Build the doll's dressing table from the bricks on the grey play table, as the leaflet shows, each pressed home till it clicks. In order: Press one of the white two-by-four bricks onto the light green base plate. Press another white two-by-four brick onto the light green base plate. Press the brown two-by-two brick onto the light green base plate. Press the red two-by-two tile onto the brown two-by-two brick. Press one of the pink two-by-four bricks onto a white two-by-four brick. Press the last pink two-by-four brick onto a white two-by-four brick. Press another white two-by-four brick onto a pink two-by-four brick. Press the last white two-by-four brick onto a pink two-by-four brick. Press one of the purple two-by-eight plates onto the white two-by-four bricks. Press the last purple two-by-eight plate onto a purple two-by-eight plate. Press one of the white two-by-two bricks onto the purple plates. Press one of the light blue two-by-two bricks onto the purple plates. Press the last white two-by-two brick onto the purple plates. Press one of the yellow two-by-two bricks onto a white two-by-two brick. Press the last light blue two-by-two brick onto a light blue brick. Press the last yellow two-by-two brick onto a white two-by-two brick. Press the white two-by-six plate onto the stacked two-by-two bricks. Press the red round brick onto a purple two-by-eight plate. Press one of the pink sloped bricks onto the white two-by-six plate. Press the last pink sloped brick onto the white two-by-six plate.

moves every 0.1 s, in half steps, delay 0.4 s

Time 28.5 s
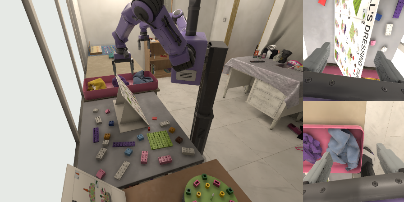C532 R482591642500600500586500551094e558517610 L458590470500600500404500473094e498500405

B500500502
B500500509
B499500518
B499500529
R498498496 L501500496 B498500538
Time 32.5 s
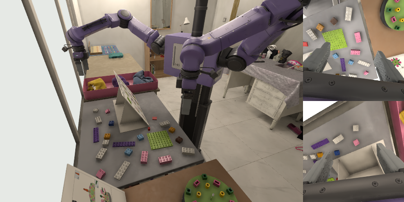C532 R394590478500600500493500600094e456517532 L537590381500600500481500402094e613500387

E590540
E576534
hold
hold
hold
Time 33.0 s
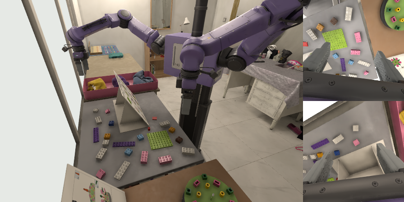C532 R394590478500600500493500600094e456517532 L537590381500600500481500402094e613500387

hold
hold
hold
hold
R523500490500494500460 L509510489
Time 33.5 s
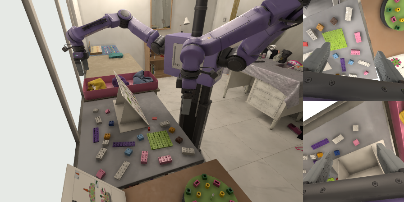C532 R394590478500600500493500600094e456517532 L537590381500600500481500402094e613500387

R549500478500484500460 L520524478
R590502459500472497460 L538544456
R619502445501460496482 L555560439
R643504435501450496500 L567574423
R655504430502444494500e517482508 L574582416e547552461
R660504429502438494500 L574584416
R660504429503436493500 L570580420
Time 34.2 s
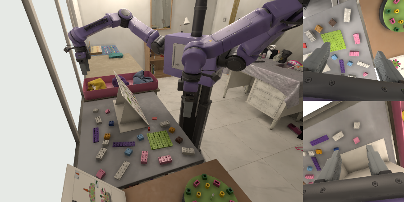C532 R400591476500600500486500599046e458516534 L539593378500600500481500402094e615501386

R660506429503432493500 L559566434
R660506429503430493500 L544550448
R660506429505428494500 L527530470
R660506429505426494500
R659506431505426494500 L504504495
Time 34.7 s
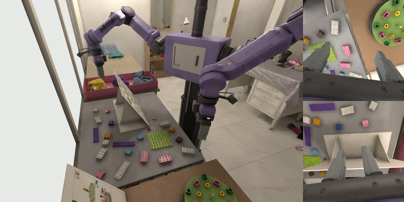C532 R429591463503600502451500587036e461512534 L553608362500600500481500402094e623511379

R660508429505424494500
R659510431507424495500
R658518430507424495500
R645536435505428497500
R628560444505432497500
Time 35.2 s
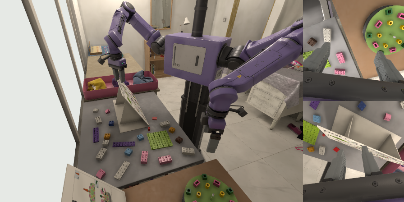C532 R460592449504600507416499554036e463506522 L559615356500600500481500402094e626515377

R599590457505436497500 L500500500
R572616468505438497500e499556383
R543642478506436499500e487576392
R523660488506434499500e485592398
R508670493504436501500
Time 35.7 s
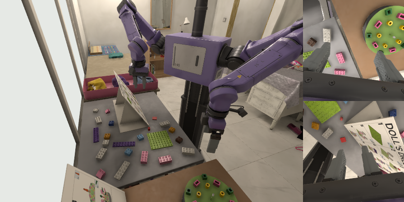C532 R489597436500599513400499507036e467504500 L559615356500600500481500402094e626514377

R501674498504438501500
R498672499502442501500
R500664500502446501500
R500642500502458501500
R500612500502470501500e507582459
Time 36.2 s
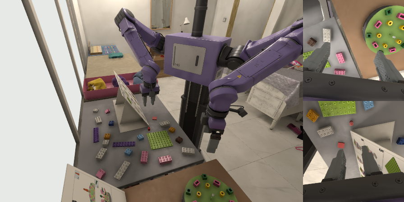C532 R498624431493598517407500465036e466518478 L559615356500600500481500402094e626514377

R500572500
hold
R500514500497498500500
hold
hold
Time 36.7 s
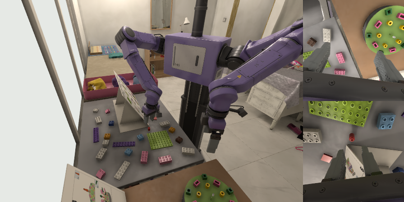C532 R498654431487598517423500436036e467537464 L559615356500600500481500402094e626514377

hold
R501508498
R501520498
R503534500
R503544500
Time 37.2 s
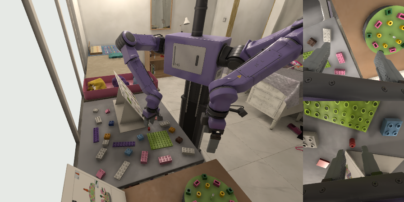C532 R498659432486598515425500433036e468541463 L559615356500600500481500402094e626514376

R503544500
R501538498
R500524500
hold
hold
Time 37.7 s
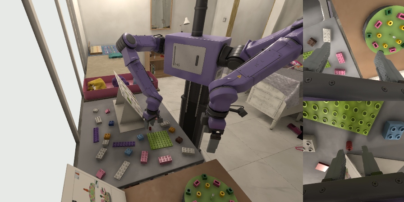C532 R498663431486598515425500433036e468544461 L559615356500600500481500402094e626514376

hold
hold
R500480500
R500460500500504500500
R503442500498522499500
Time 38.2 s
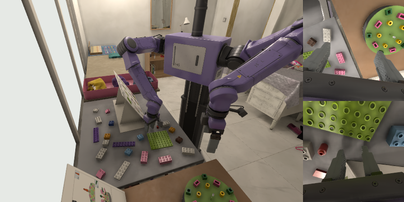C532 R498668431486598515425500433036e469548460 L559615356500600500481500402094e626514376

R510440503495546496500e487454523
R516448505491570495500e485458524
R524462509489588494500
R531476510488596496500
R532486511488600496500
R535492511487602500500
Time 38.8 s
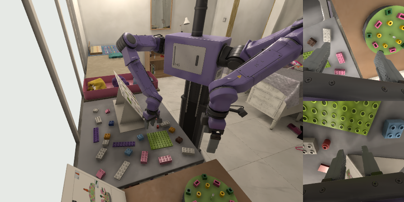C532 R499661431488598515420500441036e468542462 L559615356500600500481500402094e626514376

R535496511487602500500e529462490
R535498511486602501500e542460483
R534502512487602503500e556458476
R532504511488596506500e571460467
R530508511491586505500e579466463
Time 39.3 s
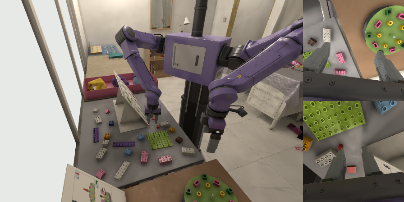C532 R504655433499599511400499500036e468534464 L559615356500600500481500402094e626514376

R521518509493564505500
R513526506496540502500
R506524505499520502500
hold
R500506500500504500500
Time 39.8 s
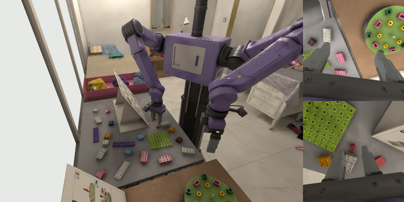C532 R511656435501600502422500562036e480527459 L559615356500600500481500402094e626514377

R500500500
hold
hold
R499510502e497510497
R499520502e491522495
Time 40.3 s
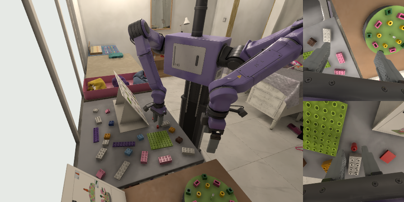C532 R513659436500600500434500575036e487527455 L559615356500600500481500402094e626514376

R497534503e482538493
R499542502e485542490
R500542503e488544490
R500536500e488540493
R500524500e490528497
hold
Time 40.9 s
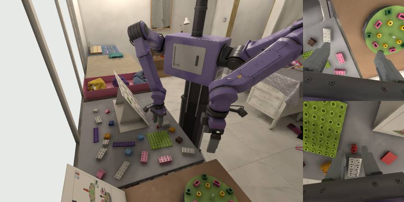C532 R512662436500600500434500576036e485529454 L559615356500600500481500402094e626514377

hold
hold
hold
R502500501500500500464
hold
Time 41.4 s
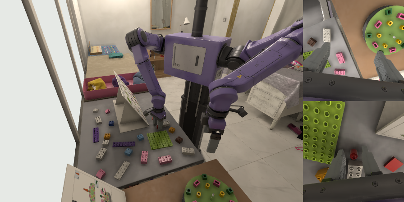C532 R512668436500600500434500576036e483536453 L559615356500600500481500402094e626515377

hold
hold
R500490500
R498472499
R499456502500504500500
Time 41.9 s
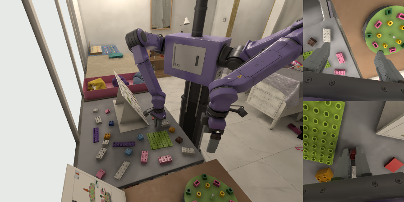C532 R512668436500600500434500576014e483537453 L559615356500600500481500402094e626515377

R501448506500508500500
R506450518500516500500
R512458530500524500500
R519468546500532500500e516462508
R526478563500540500500
R530490571500546500500
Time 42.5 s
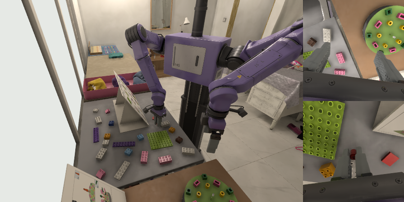C532 R512662436500600500436500577014e483532455 L559615356500600500481500402094e626515377

R532502575500548500500
R529514570500544500500
R525526559501540498500
R516534541501530498500
R508542525500522500500
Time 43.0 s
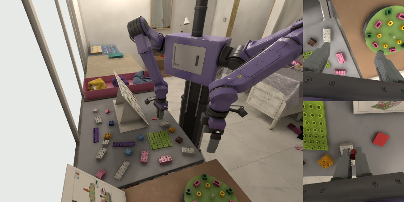C532 R517657447500600499457500590014e486524457 L559615356500600500481500402094e626514376

R504538511
R502526504
hold
hold
hold
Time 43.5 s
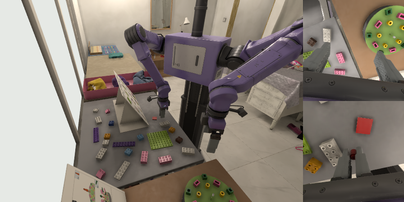C532 R520662456500600500478500598014e482532455 L559615356500600500481500402094e626514376

hold
R500506500
R500512500
R500518500
R500520500
R500516500
hold
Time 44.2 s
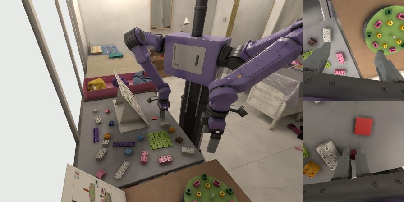C532 R521665456500600500479500598014e481536454 L559615356500600500481500402094e626514376

hold
hold
hold
R500500500500500500513
hold
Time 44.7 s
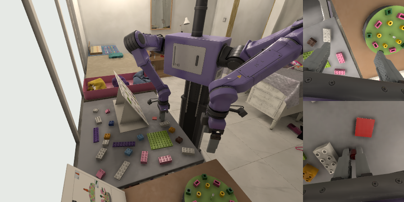C532 R521668456500600500479500598014e480539454 L559615356500600500481500402094e626514376

hold
hold
R500488500
R500470500
R500454500500514500500
R500448497500540500500
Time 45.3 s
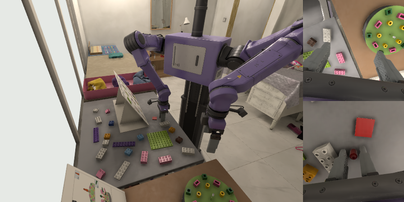C532 R521668456500600500479500598027e480540454 L559615356500600500481500402094e626514376

R502450491500568500540
R504458483500586500540
R506468474500596500540
R508478468500600500524e481496513
R509484464498602499500
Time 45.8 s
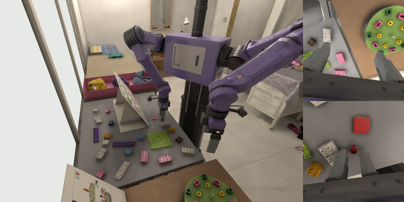C532 R521662456500600500490500600027e480534455 L559615356500600500481500402094e626514376

R509490461498602499500
R510496459498598499500
R509502461501592498500
R509510466501574498500
R505522478500552500500
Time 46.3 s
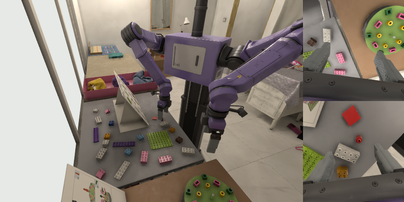C532 R522656451499600500553500585084e477531459 L559615356500600500481500402094e626514376

R503526487500530500500
hold
hold
R500502500
hold
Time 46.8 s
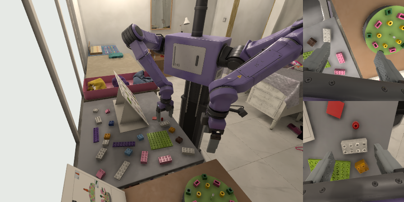C532 R523658444500600500589500545084e478533457 L559615356500600500481500402094e626514377

hold
R502510501
R504520501e501522493
R504534501e502534488
R504542501e503542487
R503542500
R502538501
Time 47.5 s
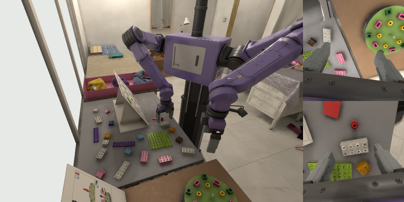C532 R524660444500600500591500542084e478535456 L559615356500600500481500402094e626514377

R502524501
R500514500
hold
hold
hold
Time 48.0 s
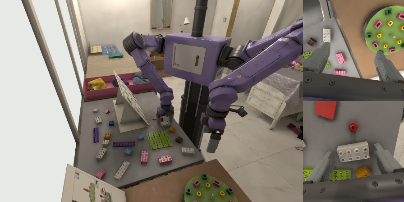C532 R524667444500600501591500542084e479542454 L559615356500600500481500402094e626514377

hold
R500498500500502500460
R500498500500502500460
R500498500500500500460
R500500500500500500490
R500490500500500500490
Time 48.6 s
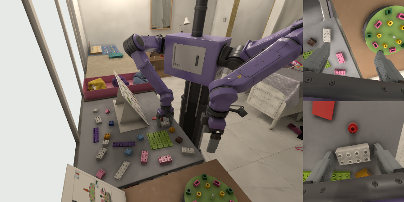C532 R524669444500600500591500542084e479544453 L559615356500600500481500402094e626514377

R500472500500500500490
R497454497
R492446494500502500500
R485448483500504500500
R473458470500508500500e480466525
R458468453500512500500e474480525
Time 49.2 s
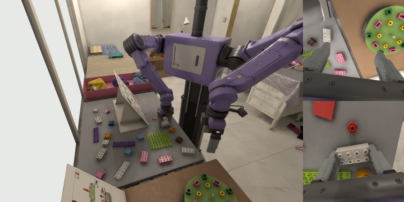C532 R524667443500600500591500542063e479542454 L559615356500600500481500402094e626514377

R441478437500516500500e469492526
R428488424500518500500e464504525
R420498415500520500500e465518521
R423508417500518500500e470526514
R433516427499516502500e474534510
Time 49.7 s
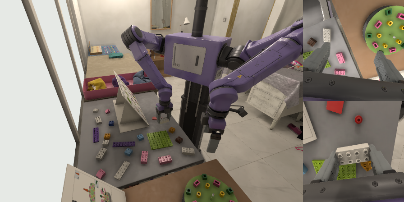C532 R521658440500600500592500538063e477534458 L559615356500600500481500402094e626515377

R452524448497512500500e487534500
R471534469e495536493
R486534486
hold
R498510499500500500500
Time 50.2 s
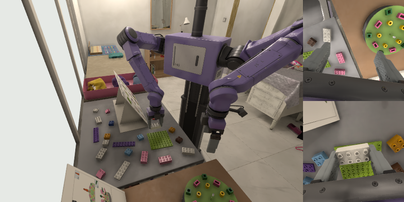C532 R507658424500600501596500527063e470537462 L559615356500600500481500402094e626514377

hold
hold
R500500500
R500502500
R503508500
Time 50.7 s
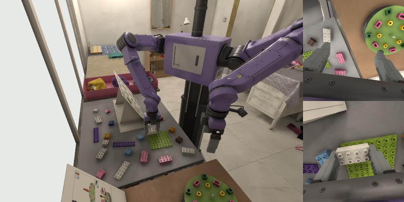C532 R503663420500600499597500524063e469542461 L559615356500600500481500402094e626514376

R504514501502502501500
R504514501
R503512500
R500512500500500500500
R500512500
R500514500
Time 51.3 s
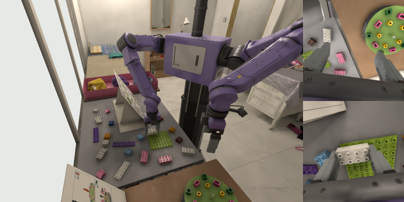C532 R503664420500600500597500524063e470543460 L559615356500600500481500402094e626514376

R500514500
R500514500
R500518500
R500522500
R500526500
